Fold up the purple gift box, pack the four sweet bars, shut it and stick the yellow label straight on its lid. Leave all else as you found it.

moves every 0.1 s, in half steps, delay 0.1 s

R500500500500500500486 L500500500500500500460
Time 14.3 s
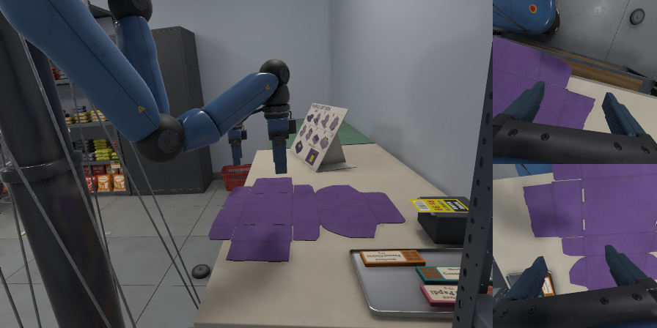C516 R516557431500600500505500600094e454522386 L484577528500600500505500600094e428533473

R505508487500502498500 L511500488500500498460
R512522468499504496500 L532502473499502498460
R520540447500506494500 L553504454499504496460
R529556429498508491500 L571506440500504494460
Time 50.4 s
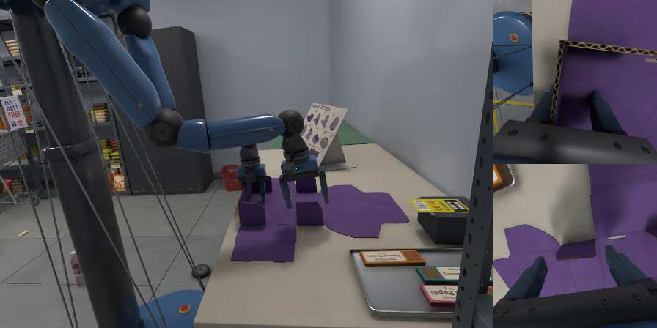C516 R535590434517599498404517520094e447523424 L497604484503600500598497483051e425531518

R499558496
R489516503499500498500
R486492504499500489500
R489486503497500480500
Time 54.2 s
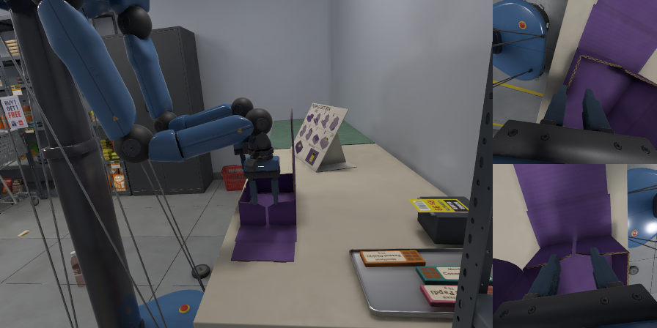C516 R505585439501600500402501517049e427530423 L496580489504600496600496503029e420532521

L529496557491464495500
L530498555493466494500
L530500555493466494500
L530502553493464496500
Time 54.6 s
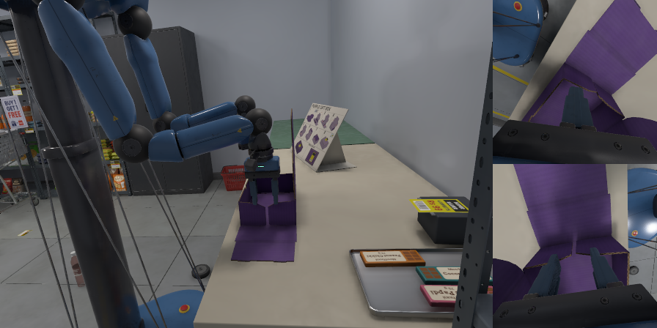C516 R505585439501600500402501517049e427530423 L502579503511599491594493533000e419532524

L533506549493464496500
L534510547493466494500
L536510548493466494500
L536510548493464496500
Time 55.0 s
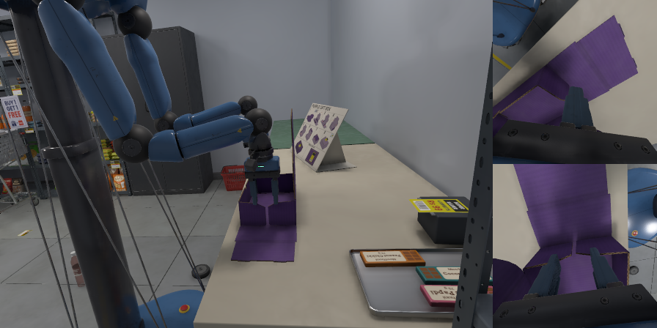C516 R505585439501600500402501517049e427530423 L509580515517598489582492557000e420532525

L536510548493464496500
L536510548493466494500
L536512548493466494500
L536514548493466494500
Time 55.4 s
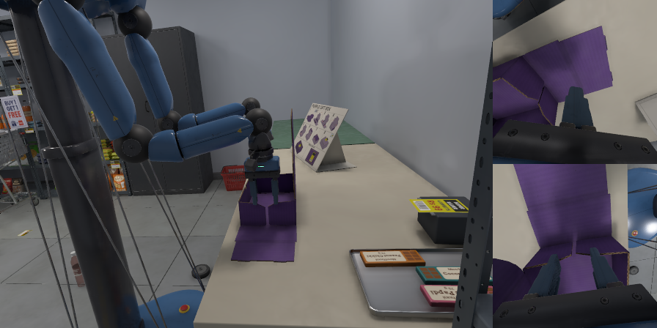C516 R505585439501600500402501517049e427530423 L516581525524596488563493577000e423532527

L534520547493464494500
L532530547493464496500
L532544549493466496500
L530554548493466494500
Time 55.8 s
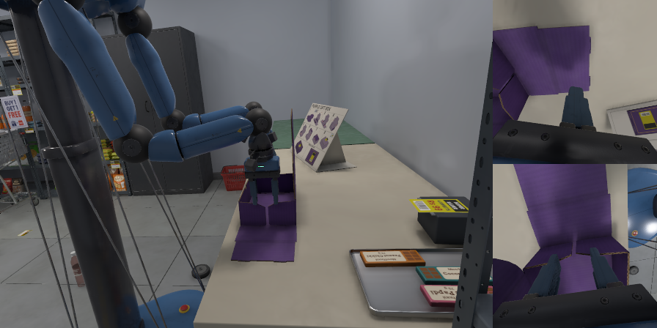C516 R505585439501600500401501517049e427530423 L523586536531595490539497592000e426531529

L524554540495472494500
L517544528497480497500
L511524514498488499500
L505510504
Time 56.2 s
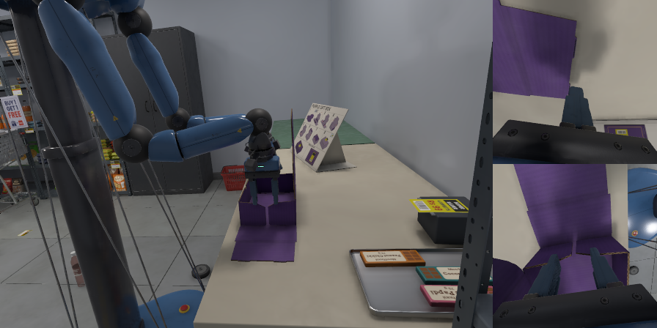C516 R505585439501600500401501517049e427530423 L527596545536593493519500598000e430530531

L502504501500500500500
L502502499
L502504499
L502520499
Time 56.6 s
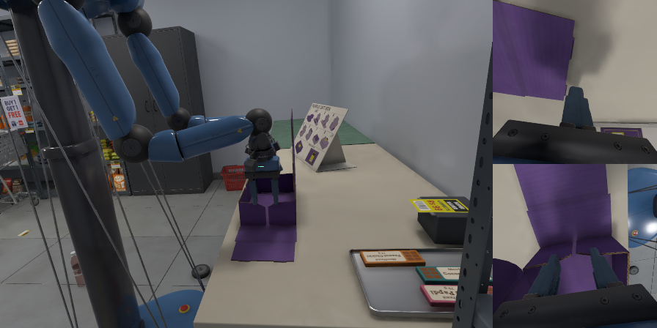C516 R505585439501600500401501517049e427530423 L527597546537593493518500598000e430530531

L503536497501500498500
L504532495
L501520490
L500510485
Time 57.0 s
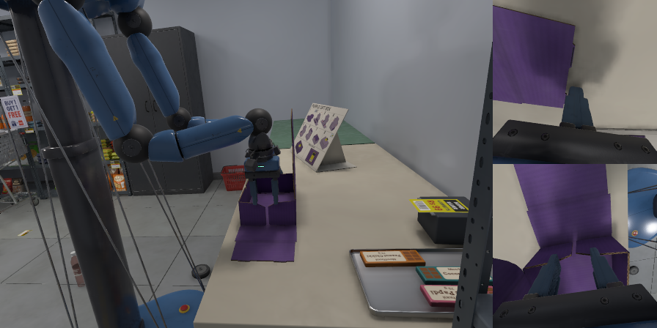C516 R505585439501600500401501517049e427530423 L527603545537592493518500598000e430530531

L499504481
L499498483
L500488485
L501474488
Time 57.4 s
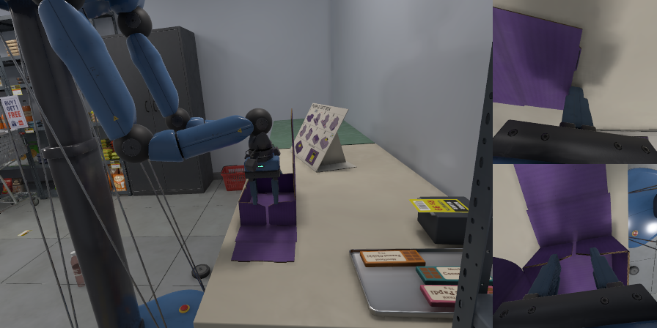C516 R505585440501600499401501517049e427530423 L527603543538592494517499598000e429530531

L500462485
L500454479
L500452473
L497456466
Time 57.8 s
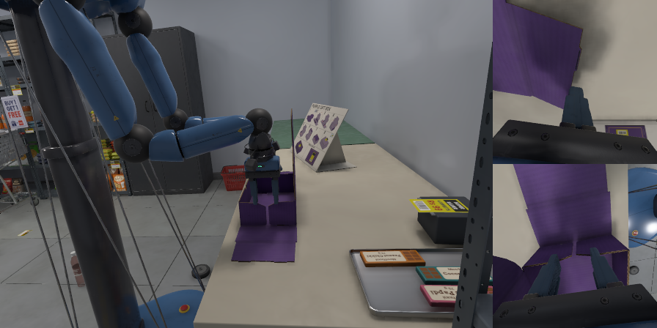C516 R505586440501600500402501517049e427530423 L527595542538592494517499598000e427531530

L497466460
L496482451
L494496444
L493512440
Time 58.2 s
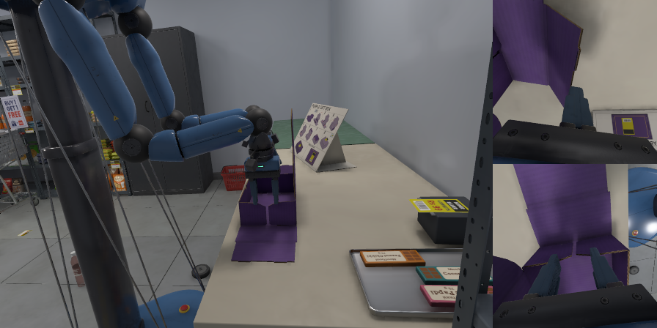C516 R505586440501600500402501517049e427530423 L525586534538592495517499598000e425531528

L492514441499502502520
L492498448499502504500
L500466458499500502540
L497450453498500501540
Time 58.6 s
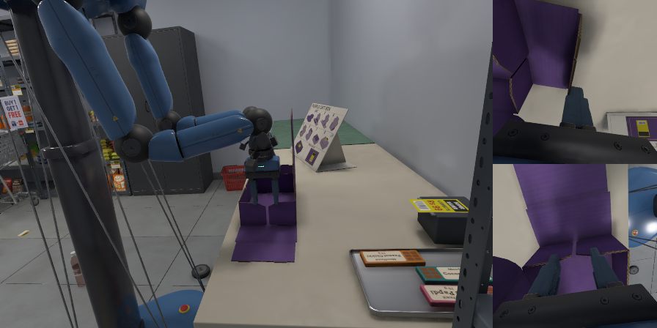C516 R505586440501600500401501517049e427530423 L523586523537593494518499598000e422532526

L492454441498500499540
L491472431500500500540
L492492427499500502533
L492510427
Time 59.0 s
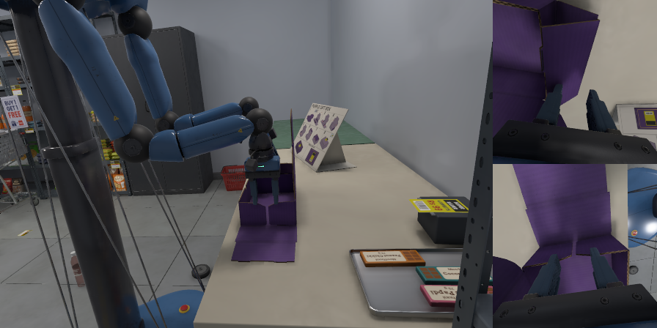C516 R505586440501600500401501517049e427530423 L521577511538592494518499598048e421532524

L492526429
L494540444
L496548463500502500486
L498552485
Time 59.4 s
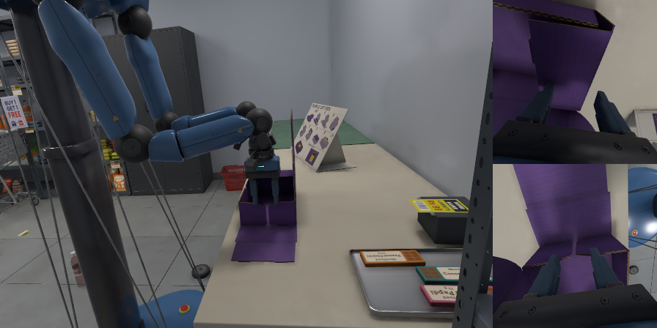C516 R505586440501600500401501517049e427530423 L519581496537593494517500598066e421532522

L501554498499500502470
L504550507
L508542515500500500460
L507534519500500500490
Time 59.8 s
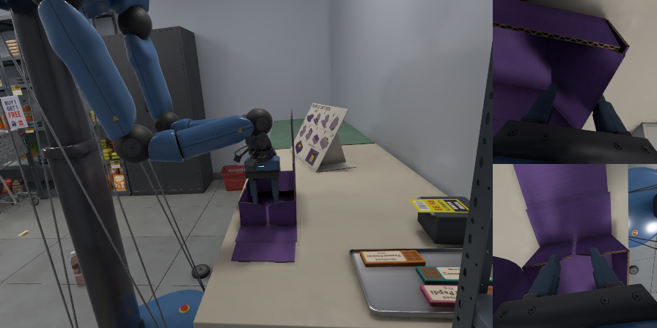C516 R505586440501600500401501517049e427530423 L518592495537593493518500598051e421532522

L506528516500500500490
L503528511502502501490
L504528509
L505518506
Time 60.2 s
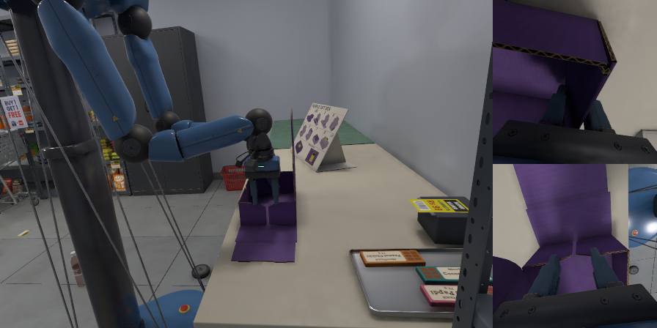C516 R505586440501600500401501517049e427530423 L519598498537592493518500598036e421532522

hold
L503506503502500501493
hold
hold
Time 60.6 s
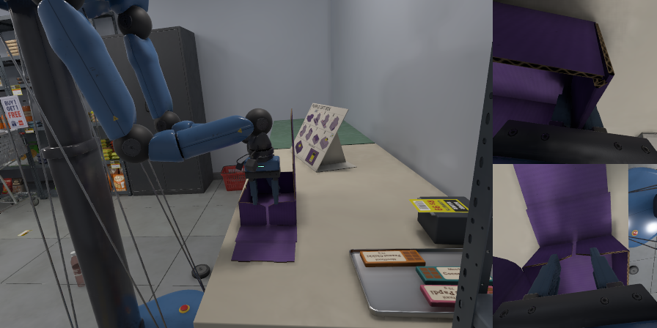C516 R505586440501600500401501517049e427530423 L519599499538592493518500598015e421532522

hold
L504504501
hold
hold
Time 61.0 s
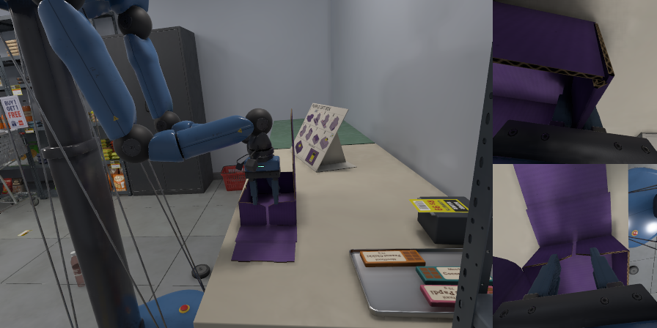C516 R505586440501600500401501517049e427530423 L519599499538592493518500598015e421532522

hold
L504504501
hold
hold
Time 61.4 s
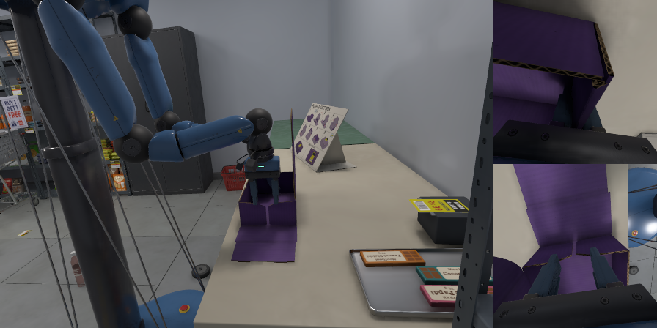C516 R505586440501600500401501517049e427530423 L519600499538592493518500598014e421532522

hold
hold
hold
L504514501
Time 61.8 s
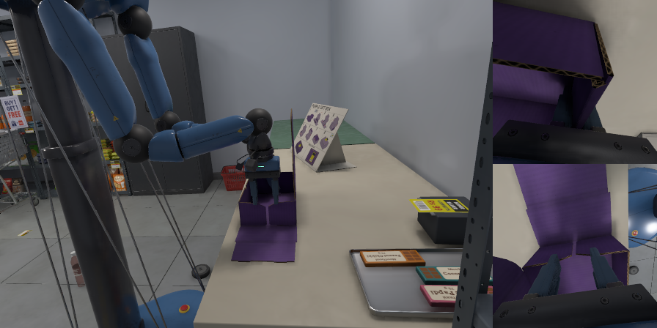C516 R505586440501600500401501517049e427530423 L519600499538592493518500598014e421532522

L504524501
L504532501
L502538501
L501542502
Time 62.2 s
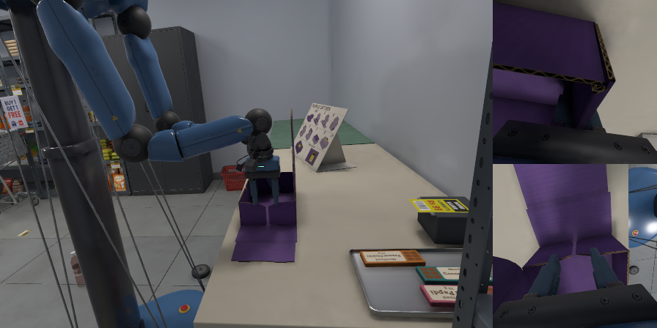C516 R505585440502600500401502517049e427530423 L519600499538592493518500598014e422532522

L503544503499502502510
L505542506504500501500
L504540507506500500500
L506540508504500499500
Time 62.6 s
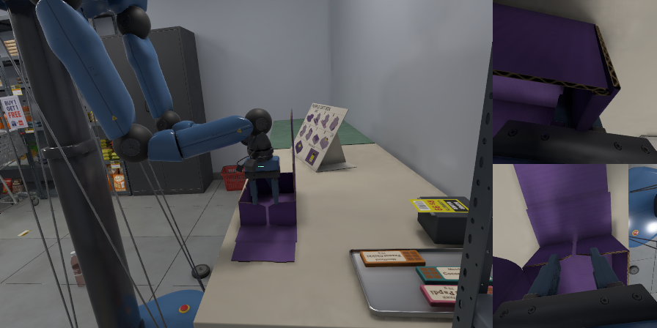C516 R505585440502600500401502517049e427530423 L519601499537593494517500599014e423532522

hold
hold
hold
hold
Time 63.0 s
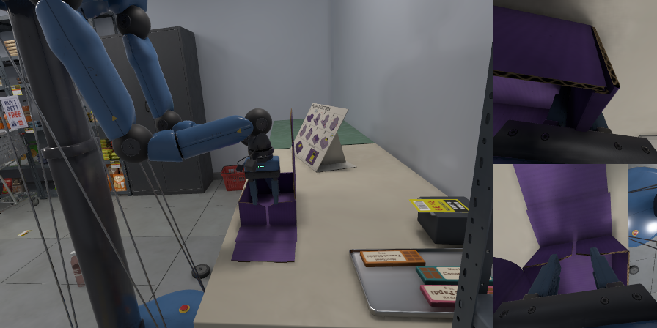C516 R505585439502600500402502517049e427530423 L519602500536593497517497598024e423531522

hold
R500498494501508502500 L507538504500500494518
R500476485502514501460
R503468474503522497460
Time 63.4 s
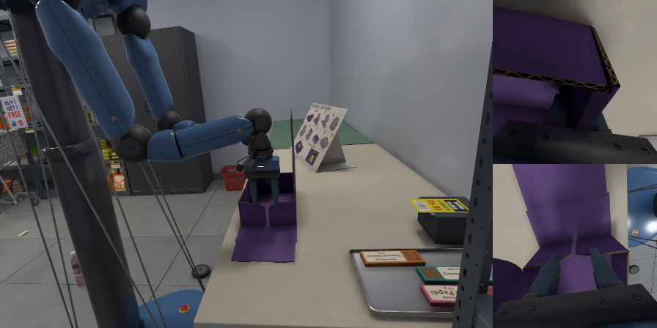C516 R504585439501600500402501519050e427530423 L519602500536593497517497598024e423532522

R502476463504530495460
R503490455504534493460
R503500453504534493500
R504506451506534493462
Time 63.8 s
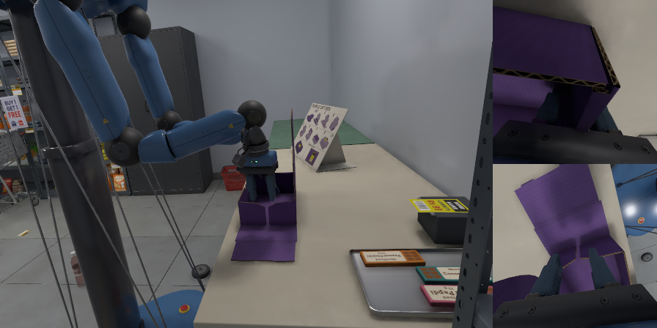C516 R503579432505600503407504536045e422532420 L519602500536593497517497598042e423532522

R504506451506534493500
R501506452504534493500
R501506452504534495500
R503508455504534495500
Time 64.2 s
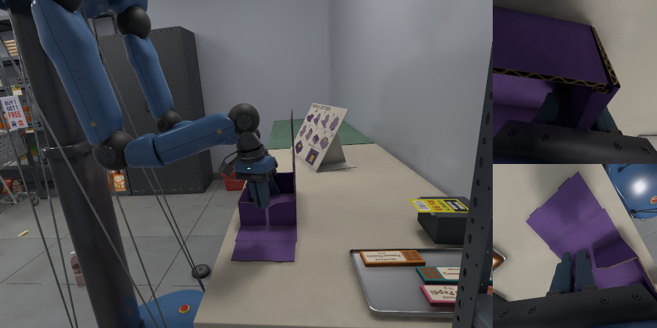C516 R502579420513599505422507562008e416532418 L519602500535593497517497598042e423532522

R504512457504534493500 L508538502
R505516462504532493500
R504516466504532493500
R505520470504534493500
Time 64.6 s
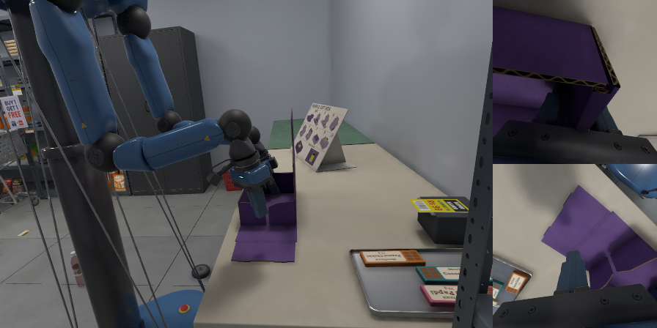C516 R501581410520598505441508580000e412533417 L519602500536593497517497598042e423532522

R505522470506534493500
R506524473506534493500
R505526474504534495500
R505528476504532495500
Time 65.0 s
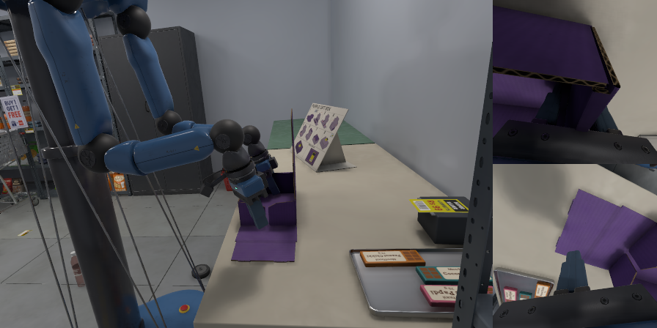C516 R500584404526597504461507592000e408533418 L519602500536593497517497598042e423532522

R504528478504532493500
R504528478504534493500
R505528476504534493500
R507526477504534493500
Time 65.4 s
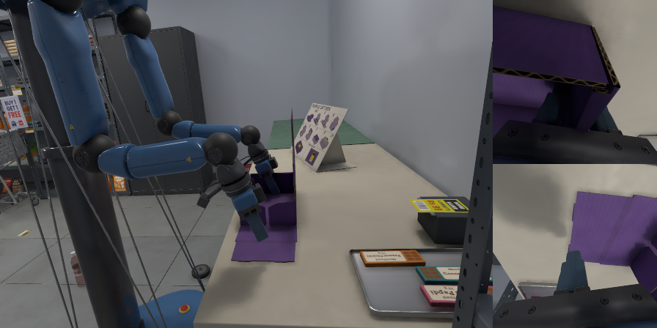C516 R500590398532595499489505599000e405533418 L519602500536593497517497598042e423532522

R506526479506532493500
R505524483504526495500
R504518487503520497500
R506512493
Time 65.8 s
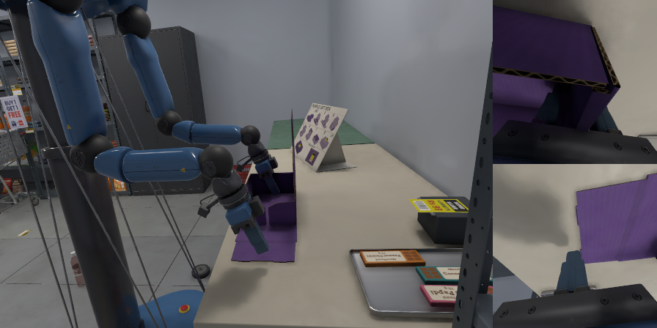C516 R499595393537593495513501599000e403533419 L519602500536593497517497598042e423532522

R507506498500504500500
hold
hold
R508504502
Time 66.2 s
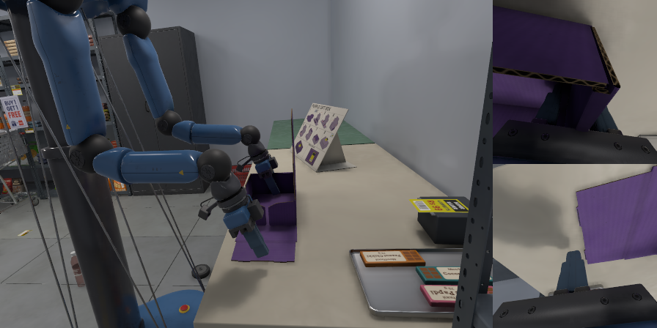C516 R499596392537592493518500598000e402533419 L519602500536593497517497598042e423532522

hold
R508504502
R510504503
hold
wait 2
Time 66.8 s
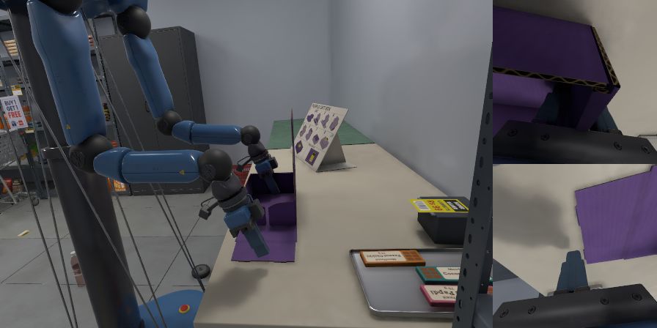C516 R500596392537593493518500598000e403533419 L519602500536593497517497598042e423532522

R509528498499500502500
R512550495
R513544500
R510524507499498502500
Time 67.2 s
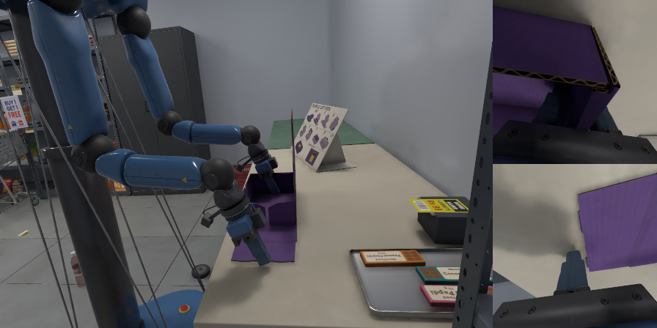C516 R500602392537593493518500598000e404533418 L519602500535593497517497598042e423532522

R509510517
R510506522
R509500519
R509490511
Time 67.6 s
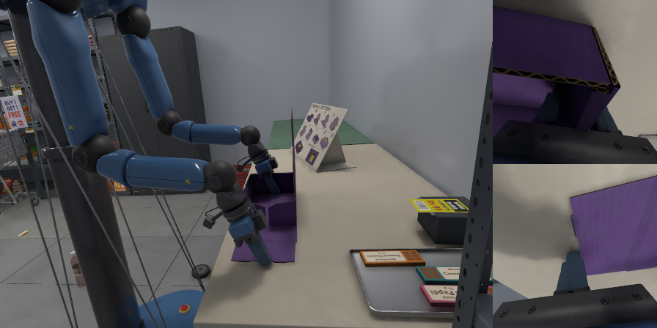C516 R501603395537593493517501599000e405533418 L519602500536593497517496598042e423532522

R508474509
R509462513
R510456517
R512454524
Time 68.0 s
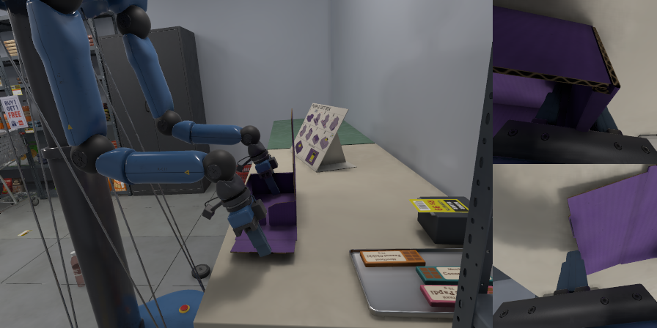C516 R501596396536593493517501599000e404533418 L519602500536593497517497598042e423532522

R513458533
R515468540
R515484548
R517496555
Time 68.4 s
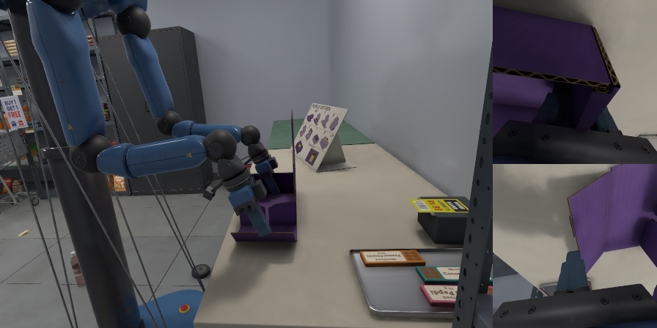C516 R502587402536593493517501599000e403533419 L519602500536593497517496598042e423532522

R517512561
R518516559502500501520
R517492549
R515462540502500501540
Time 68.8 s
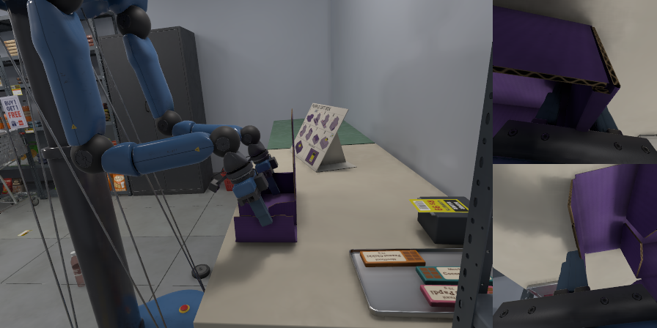C516 R504587414537593493517501599000e404533418 L519602500536593497517497598042e423532522

R516452546502500501540
R519458558500500500540
R521474569499500502540
R522492573
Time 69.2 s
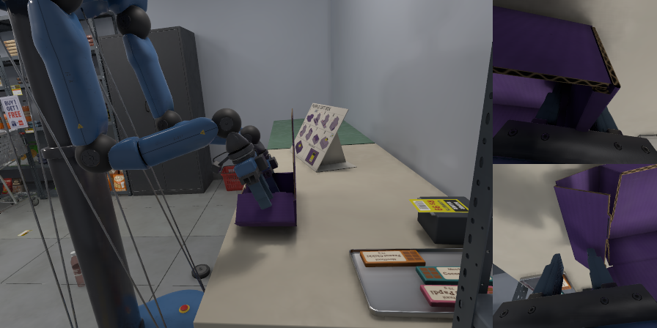C516 R506577424537593493517501598048e406533418 L519602500536593497517496598042e423532522

R522512573
R521530571
R519542556
R515550536502500501486
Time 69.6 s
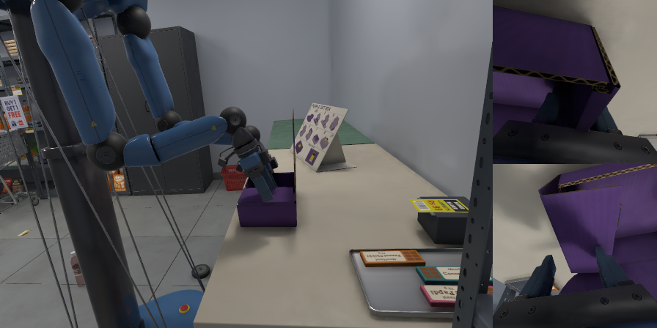C516 R509580440536593493517501598066e412533420 L519602500536593497517497598042e423532522

R509556517
R507558504500500500470
R505552491
R505544485499500502462
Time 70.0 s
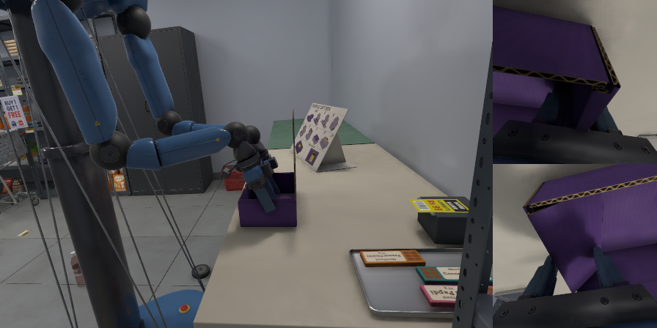C516 R509591443537593493518500598052e414533421 L519602500536593497517497598042e423532522

R503536484
R504532487499500502490
R505536491499500502493
R505536489499500502490
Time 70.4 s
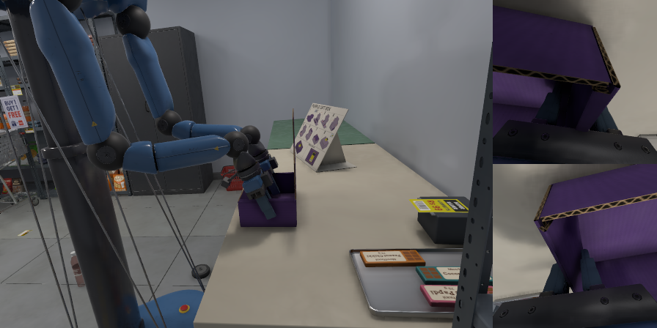C516 R509597439537593494518500598022e413533420 L519602500536593497517497598042e424531522

R505522491
R504510493498500501500
hold
hold
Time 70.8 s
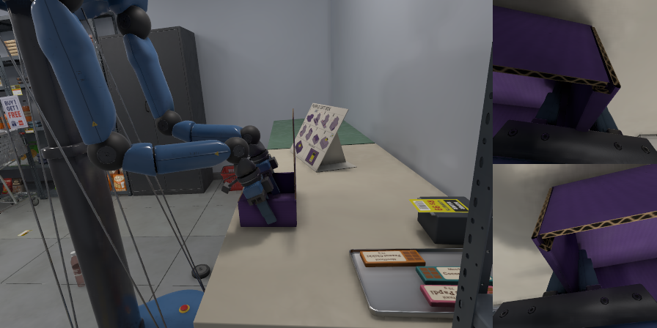C516 R509600439537593494517499598016e412533420 L519602500536593497517496598042e423532522

hold
hold
hold
hold
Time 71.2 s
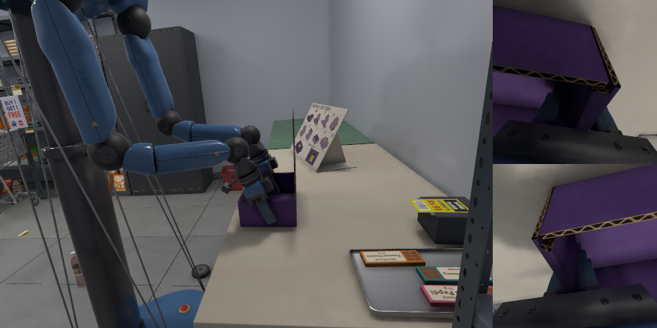C516 R509600439537593494517500598015e412533420 L519602500536593497517496598042e423532522

hold
hold
hold
hold
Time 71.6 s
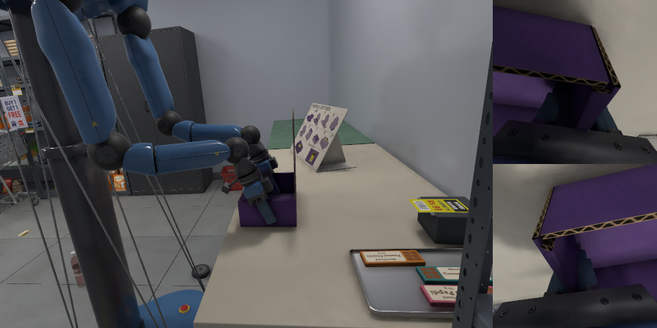C516 R509600439537593494517500598014e412533420 L519602500536593497517496598042e423532522

hold
hold
R506514495
R506524495
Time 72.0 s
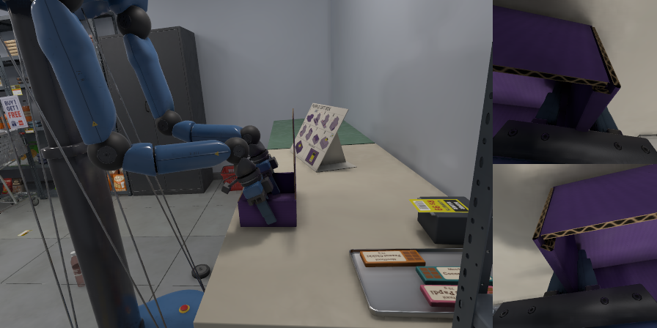C516 R509600439537593494517500598014e412533420 L519602500536593497517496598042e423532522

R506532495
R506538495
R506542495 L506538502499500496500
R506544495499500502510
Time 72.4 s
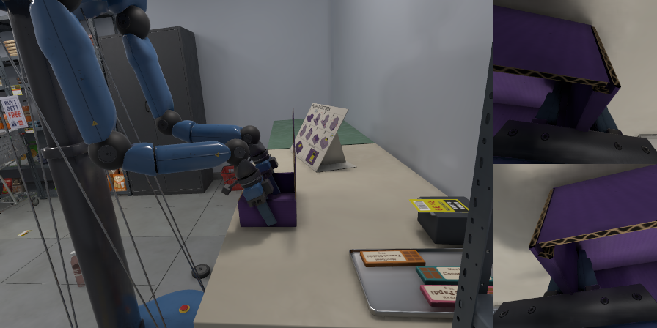C516 R509601438536593493518500598014e413533421 L519602500536593497517497598042e424531521

R505542491496500501500
R505540489494502500500
R507538490494502498500
R507540490
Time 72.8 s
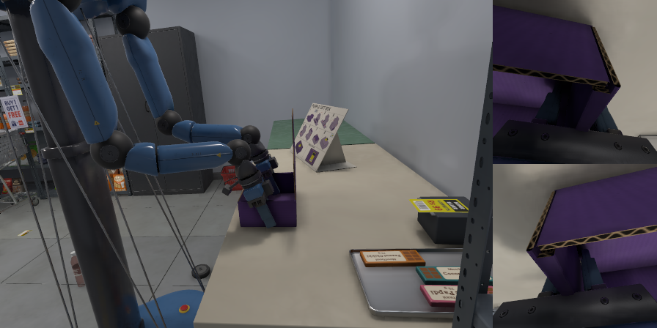C516 R508602438534594492518502598024e415533421 L519602500535593497517497599042e424531521

hold
hold
R507514492497500497534 L505512504499500496516
R506486493 L503486503
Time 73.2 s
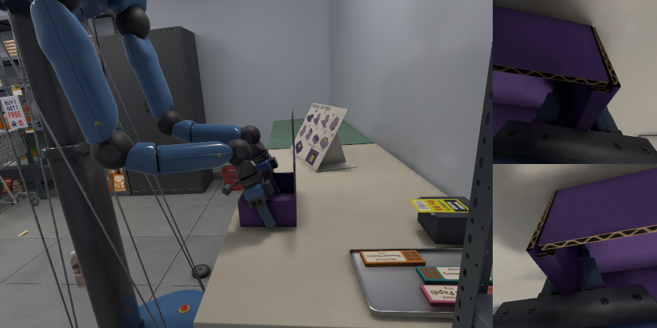C516 R508602438533594491518502598024e415533421 L519602500535594497517497599042e424531521

R506446493 L503446503
R501408498 L500406500
R492394500 L491392502
R489400495 L490396505500500494500
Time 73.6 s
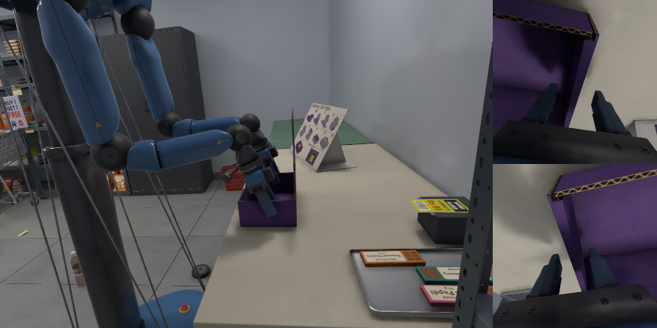C516 R509588437534593490518503598053e412533420 L519588500537593497517497599058e420532522

R486426463501502498500 L488412526498500485500
R483456428500504500500 L487426546495500476460
R481478409499506502500 L491430554494500471460
R481484403501508502500 L499426552493500469460
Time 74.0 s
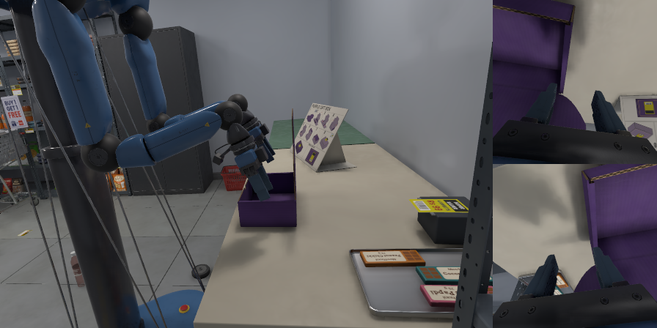C516 R505574427535593490520503598058e408533419 L516569507549587494517497599058e412533525

R500482402501510502500 L514424546493500467500
R525480407501512504500 L527424541495500467460
R553480418501512504500 L536424540494498469460
R571478429501512504500 L541424537493498469500
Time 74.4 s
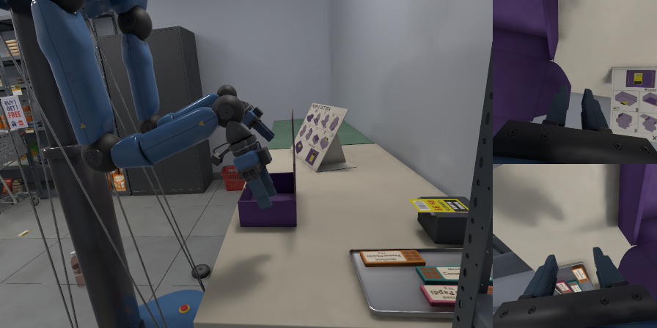C516 R507570406532594489528502596058e409533418 L520552517568573490516498599019e404533526

R575476435501512502500 L541424537495500467500
R575476437501510502500 L539422538495500467500
R575474437501510502500 L535422537493500469500
R574472438501512502500 L534424535494500469500
